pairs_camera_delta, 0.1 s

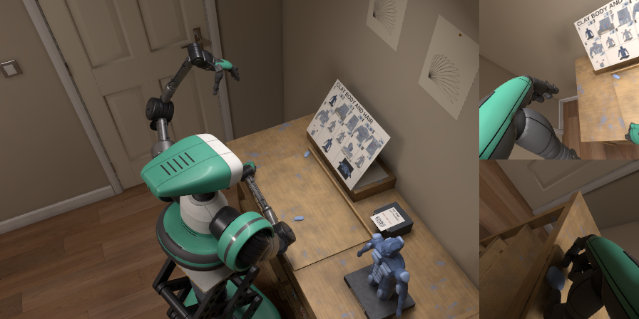R 56 94 2096, 42 50 76, -38 -67 64, 22, tips 17 21 107, 17 72 107, 6 44 74, -10 40 66, -22 40 59. L -53 -295 1754, 9 67 74, -73 55 -41, 96, tips 15 12 123, 21 -106 124, 4 -106 125, -13 -107 122, -28 -104 102. Base. Camera 1633, -9 -67 -74

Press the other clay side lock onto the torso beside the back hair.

R: position x=+1 y=+5 z=+6 rotation rx=+0.0 ry=-0.1 rz=+0.0 grip=+1 thumb thumb_x=-1 thumb_y=+0 thumb_z=+0 index index_x=+0 index_y=+0 index_z=+0 middle middle_x=+0 middle_y=+0 middle_z=+0 ring ring_x=+0 ring_y=+0 ring_z=-1 little little_x=+0 little_y=+0 little_z=+0 | L: position x=+0 y=+0 z=+0 | base forward=+0 left=+0 turn_left=+0.0
